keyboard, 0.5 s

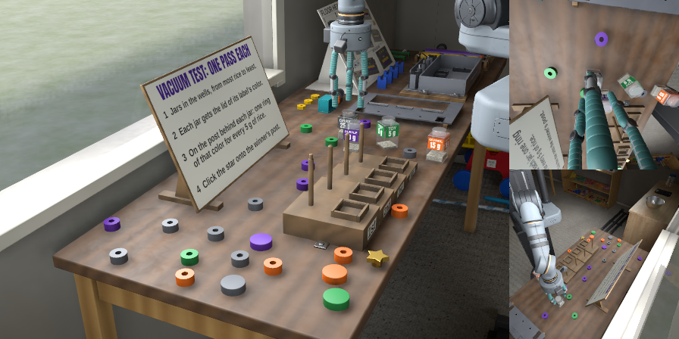R 226 483 1476, 0 100 0, 95 1 32, 59. Base. Camera 590, -2 42 91, 100 4 0

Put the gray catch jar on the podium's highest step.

> d1 f10 x14
